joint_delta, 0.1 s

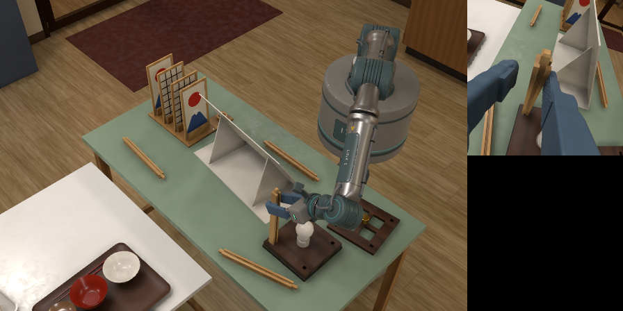R joints -9 64 59 -46 95 -46, 662 -81 244, -34 -77 -54, -92 39 1, 37. Torso joints 282. Base. Camera 1639 244 1467, -63 -31 -71, -43 90 -1

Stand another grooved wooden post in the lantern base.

R499498503500499502500 B500500500
